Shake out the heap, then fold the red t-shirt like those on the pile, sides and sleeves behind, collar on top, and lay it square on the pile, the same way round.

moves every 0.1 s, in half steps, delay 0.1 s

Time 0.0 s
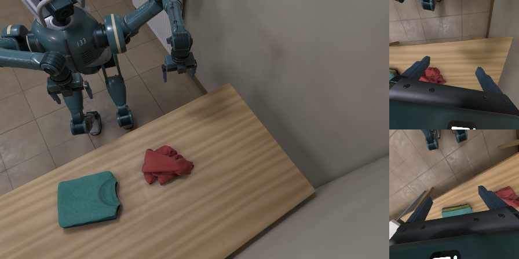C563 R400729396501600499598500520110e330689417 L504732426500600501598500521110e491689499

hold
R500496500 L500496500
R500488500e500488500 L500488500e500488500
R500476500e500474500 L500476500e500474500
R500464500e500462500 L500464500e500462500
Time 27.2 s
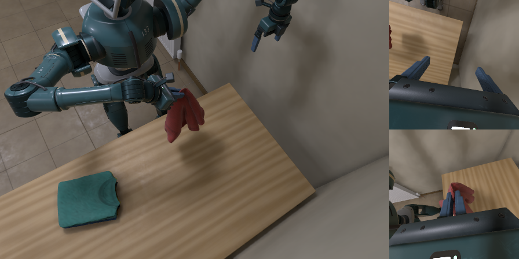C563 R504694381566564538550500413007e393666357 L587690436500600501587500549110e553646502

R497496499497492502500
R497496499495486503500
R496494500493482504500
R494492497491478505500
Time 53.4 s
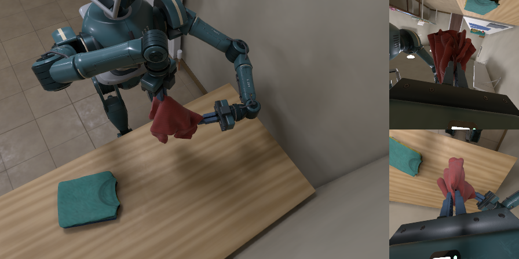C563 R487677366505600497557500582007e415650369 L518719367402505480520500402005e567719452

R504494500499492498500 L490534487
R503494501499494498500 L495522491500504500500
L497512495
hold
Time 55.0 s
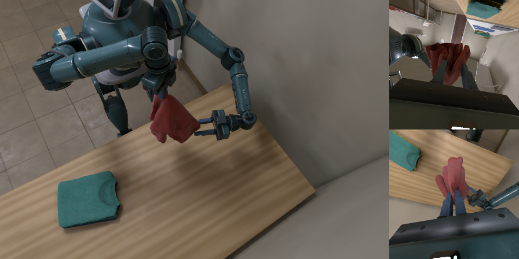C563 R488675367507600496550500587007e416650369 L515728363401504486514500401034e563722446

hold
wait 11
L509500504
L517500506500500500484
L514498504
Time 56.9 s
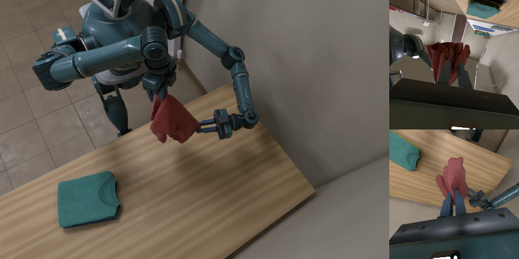C563 R488675367507600496550500587007e416650369 L517727364401504486514500401018e563721446

hold
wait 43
L500500500500500500491
L500500500500500500491
L500500500500500500492
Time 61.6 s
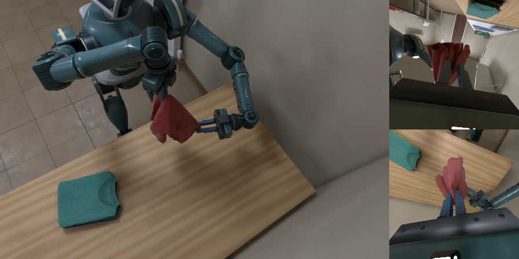C563 R488675367507600496550500587007e416650369 L517728364401504486514500401016e563722446

hold
hold
L500500500500500500495
hold
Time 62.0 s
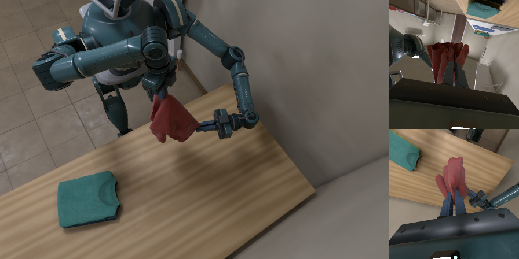C563 R488675367507600496550500587007e416650369 L517728364401504486514500401006e563722446

hold
hold
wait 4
R498502501500502500500e497494504 L503488505500498500500
R497504499501504502500 L506476510500496500500
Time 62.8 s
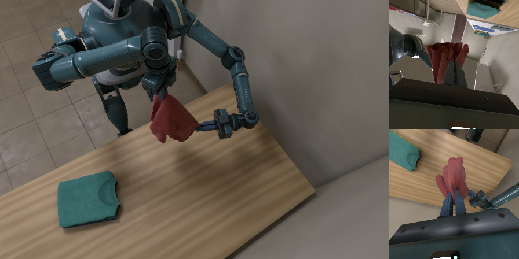C563 R488675367507600496550500587007e416650369 L517727364401504486514501401004e563722446

R496506500501508502500 L512462516499492498500
R495510498502512503500 L514450520501490497500
R494512497502514503500 L518436524501490497500
R492514498503516505500 L520430528501488497500
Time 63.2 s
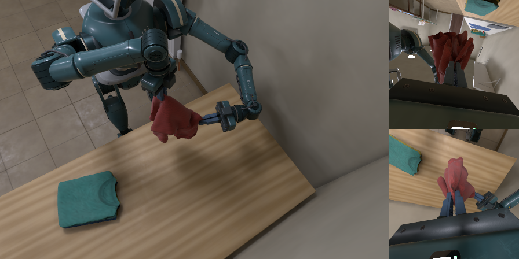C563 R487677366505600497556500583007e415650369 L520718368402505480520500402004e567719453

R492514498503516505500 L520426532501486497500
R492514498503516505500 L519428530501488497500
R492512498502514503500 L517434527499490498500
R494512497502512503500 L515444523499490498500
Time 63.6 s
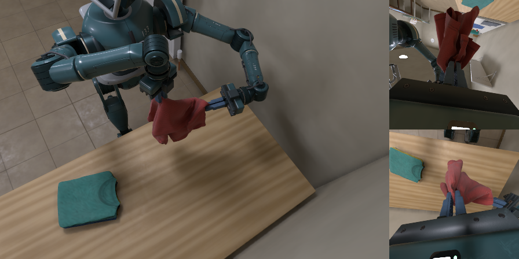C563 R485680366501600499566500576007e415651368 L524703374405508471529500404004e572712463

R495508498501510502500 L513458518501492497500
R497504499501508502500 L510470513
R497502499 L505484504500498500500
L501496502
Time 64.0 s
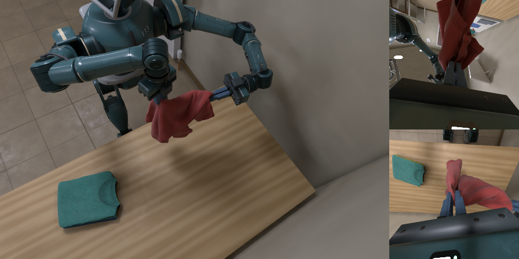C563 R484681366500600499570500571007e414651368 L527695377406509467534500406004e574707469

hold
hold
hold
hold
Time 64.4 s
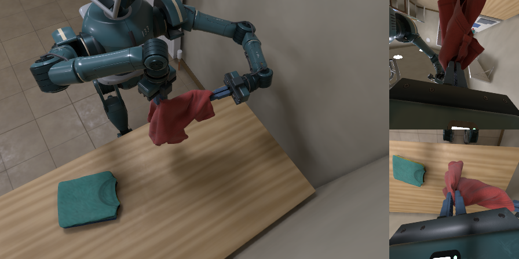C563 R484682366500600500570500571007e414651368 L527694377406509466534500406004e575707469

hold
hold
hold
R500496500500500500540 L500496500
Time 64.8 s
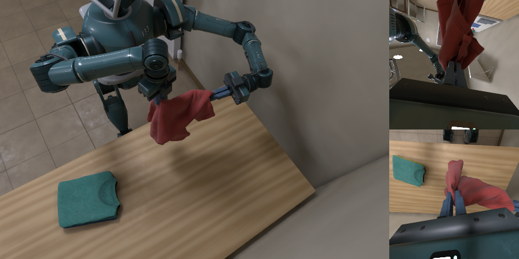C563 R484682366500600500570500571007e414651368 L527694377406509466534500406004e575707469

R500494500500500500540 L500490500
R500494500500500500540 L500486500
R500494500500500500540 L500488500
R500494500500500500540 L500488500
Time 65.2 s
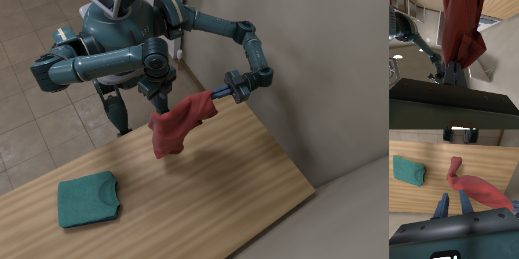C563 R484680366500600500570500571031e414651368 L527693377406509466534500406004e575707469

R500494500500500500535 L500488500
R497496499503502501500e496492505 L500490500496500497500
R492498498503506501500e490488506 L498494501491502496500
R486500496504510503500e487490505 L497494502486502492500
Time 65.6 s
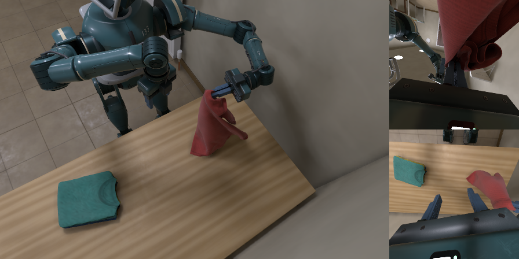C563 R484679366500600500571500571062e414650368 L527691377406509466534499406004e575706469

R484500495505512502500e486494503 L496494500481504487500
R481500495508516502500e483498498 L497490502476506486500
R476502495509518504500e483502494 L495490503472506483500
R475502493509518504500e483504494 L495488503472504483500
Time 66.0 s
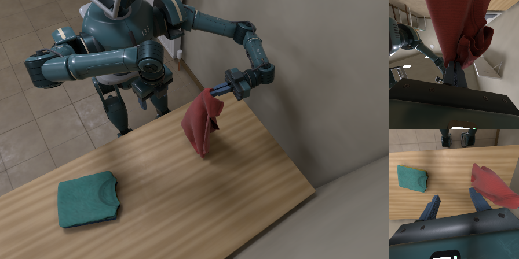C563 R480679365498600506578498562070e411649369 L526689378406513468529480406004e574705467

R477504492509518504500 L495488503472506483500
R478502494508518502500 L497488502472506483500
R478504494508518502500 L497490502474506482500
R478504494509518504500 L497490502473506481500
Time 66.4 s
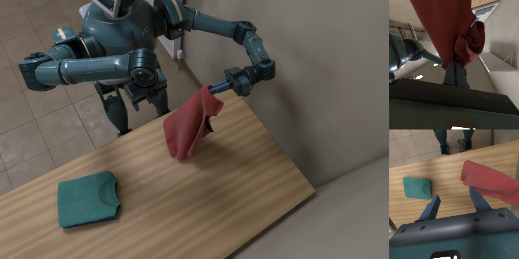C563 R475680363498599513586496551070e407650368 L525687378407518469522458412004e574704466

R479504496509518504500 L497488502471506482500
R481504495509518504500 L496488500472506483500
R481506495509518504500 L496490500472506483500
R483506494509518504500 L497490502472506483500
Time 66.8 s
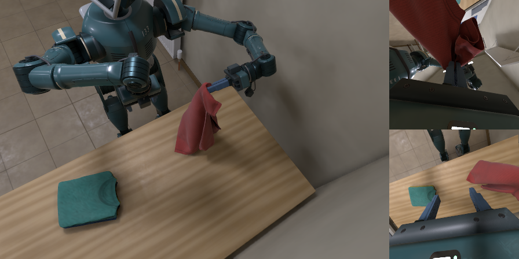C563 R471681362497598519591495540070e403651366 L524685378408523469512441420004e574703464

R483506494509518504500 L497490502472506483500
R483506494508518502500 L495488503472506483500
R484506495508518502500 L495488503474506482500
R484506495509518504500 L497488502474506482500
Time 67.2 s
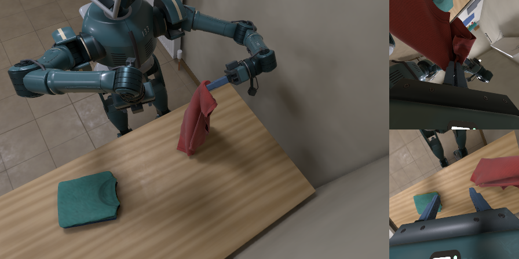C563 R467683361498596527597495525070e400653364 L524682379410528468499423436004e574702463

R484508495509516504500e485500497 L497488499472506483500
R485508494509516504500 L496488500472506483500
R486506496508518502500 L496488500472506483500
R486508496508518502500 L497488502472506483500
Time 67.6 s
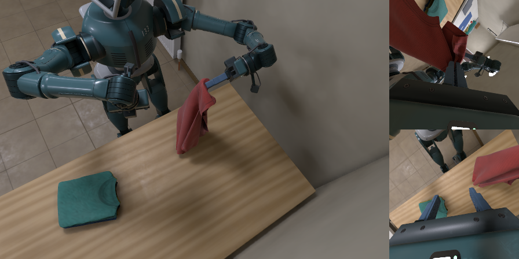C563 R464684360499594534599496512070e396654364 L523679379412533466486413454004e573700463

R488508495509518504500 L498488501472506483500
R491508496509518504500 L497488499474506482500
R491508496508518502500 L496488500473506481500
R491508496510518501500 L497488502471508482500
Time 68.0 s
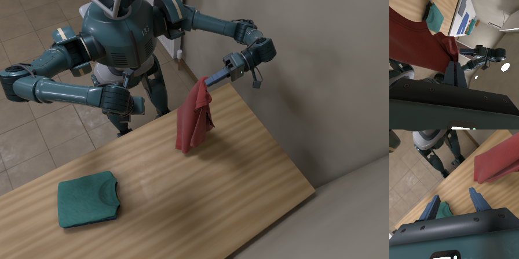C563 R462686359502592539600498500070e393655363 L522677379414536463474408471004e573699462

R492508498512518500500 L497486502474510482500
R495510498513518495500 L498488501477512483500
R496512497516520491500 L497488502477514483500
R495512496517520490500 L495488503477514483500
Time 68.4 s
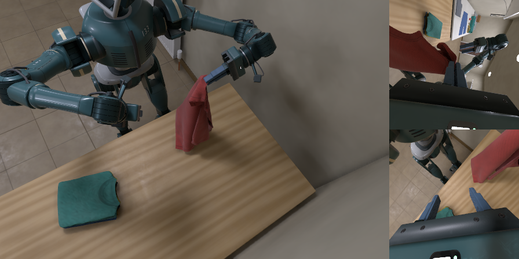C563 R460688359510588547599497484070e389658361 L522674379416540462459409494004e573698460

R496512497517518490500 L495488503479516482500
R496514497515518489500 L497488502479516482500
R496516497515520489500 L497488502478516481500
R496518497517520490500 L497488502476516481500
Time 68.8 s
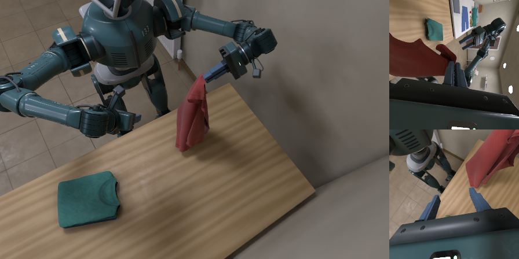C563 R459691358524580555595492470070e381664360 L521672380418545465448416514004e572696457

R496520497517518490500 L497488502476516481500
R497520495515518489500 L498488501479514482500
R500522496515520489500 L497488502479514482500
R498522497517520490500 L496488500476516481500
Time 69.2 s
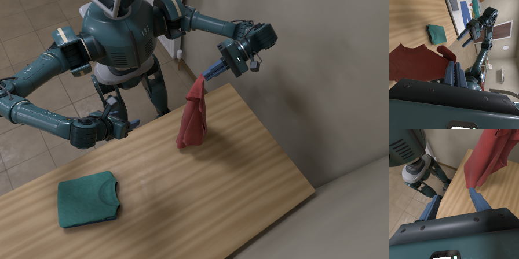C563 R458695357538571559589489455070e374670359 L520669380420550466440428534004e570694454

R497524495517518490500 L496488500476516481500
R499526494517518490500 L497488502479516482500
R499526494516520491500 L498488501479514482500
R499528494516520491500 L498486501477514483500
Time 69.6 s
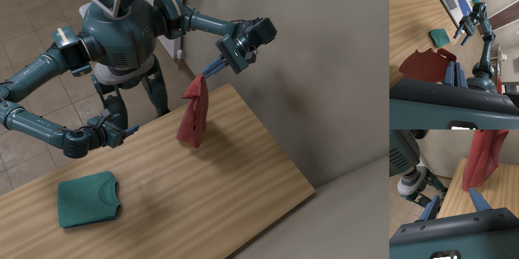C563 R458701356552560561581490442070e367676360 L519667380423555467437444553004e569691451

R500528496516518488500 L497486502476516481500
R500530496516518488500 L498488501478516481500
R501530493516520491500 L497488499479516482500
R501530493516520491500 L497488499479516482500
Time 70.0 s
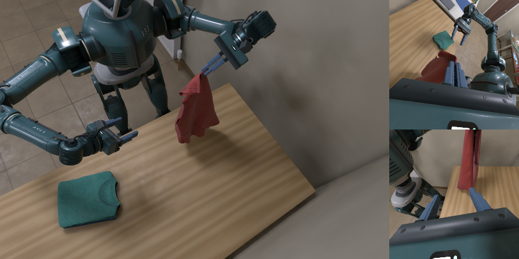C563 R458706355563549560572491431070e360683361 L519664381426558466437460567004e568688449

R502532495516520488500 L497486502476516481500
R502532495516520488500 L498486501476514481500
R501532493516518491500 L498488501479514482500
R502528492514516492500 L497488499481514483500
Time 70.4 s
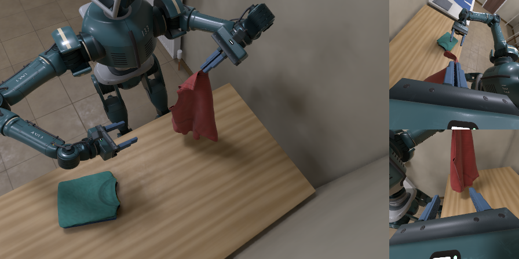C563 R458714353576535554559495419070e354690364 L518661381431562463443484580004e566686448

R503526494512514493500 L497488499483512487500
R503520496510512494500 L498492501485508490500
R502512499507508496500 L500496500490506494500
R500506500 L500498500495504496500
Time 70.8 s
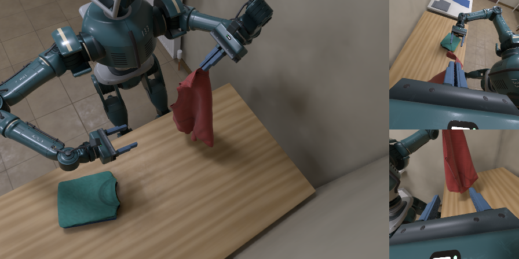C563 R459719352583527549551500414070e351694366 L518659381434564461449499586004e565684447

L500498500
hold
hold
hold
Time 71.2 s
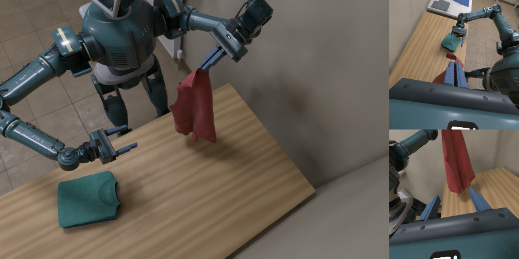C563 R459720352583526549550500414070e351694366 L518659381434565461450500586004e565683446

hold
hold
hold
hold
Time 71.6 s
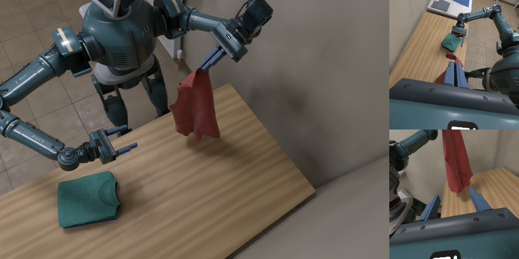C563 R459719352583526549550500414070e351694366 L518659381434564461450500586004e565683446

hold
hold
hold
hold
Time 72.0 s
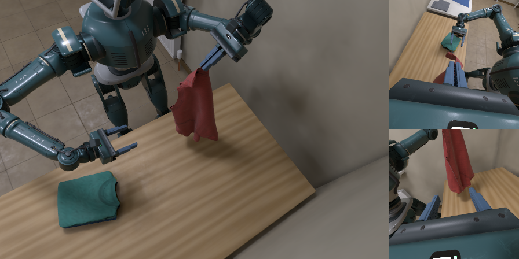C563 R459719352583526549550500414070e351694366 L518659381434564461450500586004e565683446

hold
hold
hold
hold
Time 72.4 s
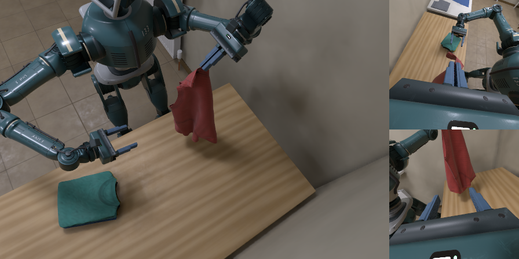C563 R459719352583526549550500414070e351694366 L518659381434564461450500586004e565683446

hold
hold
hold
hold
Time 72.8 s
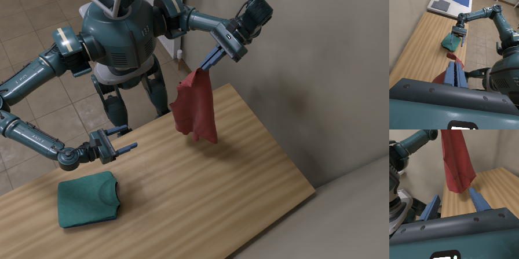C563 R459719352583526549550500414070e351694366 L518659381434564461450500586004e565683446

hold
hold
hold
hold
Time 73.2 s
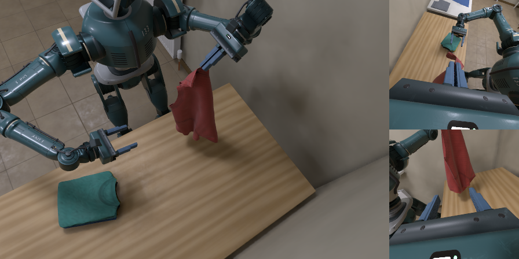C563 R459719352583526549550500414070e351694366 L518659381434564461450500586004e565683446

hold
hold
hold
hold
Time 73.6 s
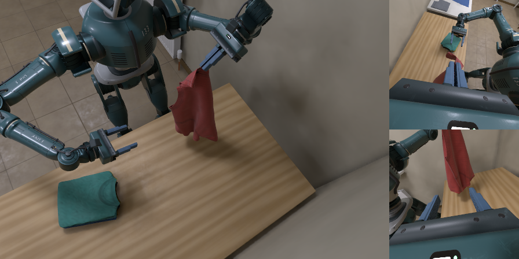C563 R459719352583526549550500414070e351694366 L518659381434564461450500586004e565683446

hold
hold
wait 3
R505508509501504497470
R512516516501508497500
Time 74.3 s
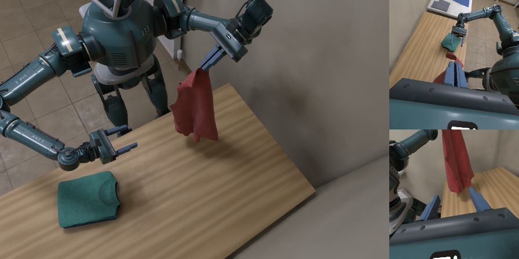C563 R459719352583526549550500414070e351694366 L518659381434564461450500586004e565683446

R519526526502510495500e494502506
R526534534503514494500e495508503 Le501498506
R533540539503518494500
R539542540502520492500
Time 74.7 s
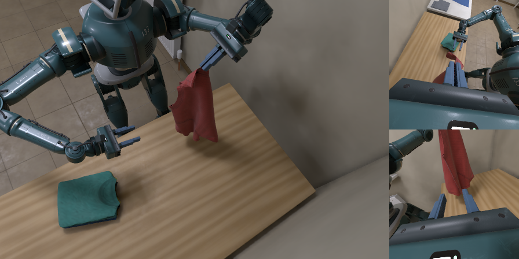C563 R464726358589521541542500409040e350696367 L518659380434564461450500586004e565683447

R544540537502520492500
R547536535502520492500
R548532533504520491500
R549528530504520491500
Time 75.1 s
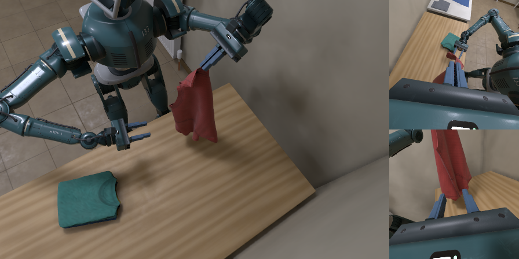C563 R474734366595515527528499404040e351702365 L518659381434564461450500586004e565683447

R551522529502520492500
R553518530502520492500
R552512528503516494500
R553508525502510495500
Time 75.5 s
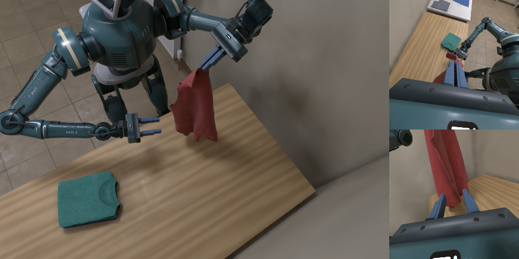C563 R485739372599508514514500401040e357718364 L518659381434564461450500586004e565683447

R558504518501506497500
R566506511
R565504505
R556502501
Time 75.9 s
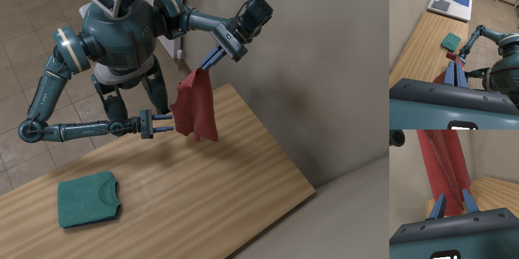C563 R499740375599507510510501401040e368732364 L518659381434565461450500586004e565683447

R541500500
R530500499
R516500500
hold
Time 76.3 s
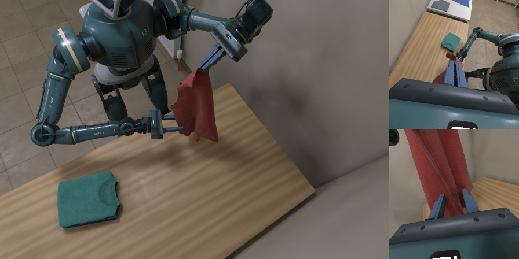C563 R507740375599507510510501401040e378735361 L518659381434564461450500586004e565683447

hold
hold
hold
hold
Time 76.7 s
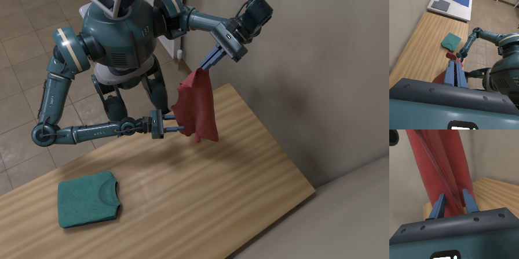C563 R507740375599507510510501400040e378735361 L518659381434564461450500586004e565683447

hold
hold
hold
hold
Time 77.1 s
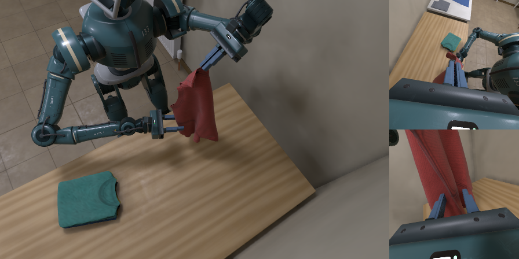C563 R507740375599507510510501400040e378735361 L518659381434564461450500586004e565683447

hold
hold
hold
hold
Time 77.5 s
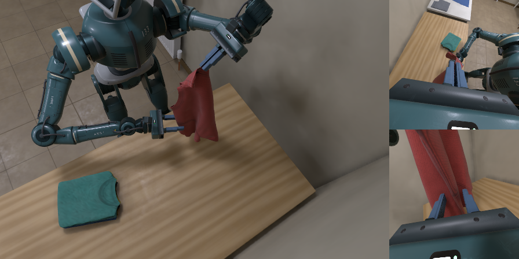C563 R507740375599507510510501400040e378735361 L518659381434564461450500586004e565683447

hold
hold
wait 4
R500500500500500500480
hold
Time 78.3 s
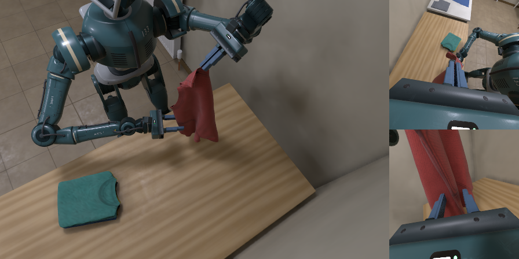C563 R507740375599507510510501400040e378735361 L518659381434564461450500586004e565683447

hold
hold
hold
hold
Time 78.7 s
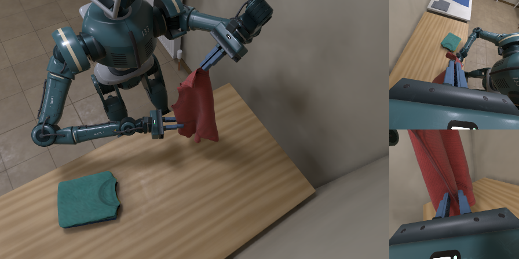C563 R507740375599507510510501400020e378735361 L518659381434564461450500586004e565683447

hold
hold
hold
hold
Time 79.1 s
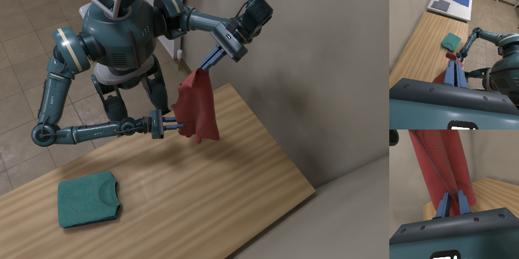C563 R507740375599507510510501400020e378735361 L518659381434564461450500586004e565683447

hold
hold
hold
hold
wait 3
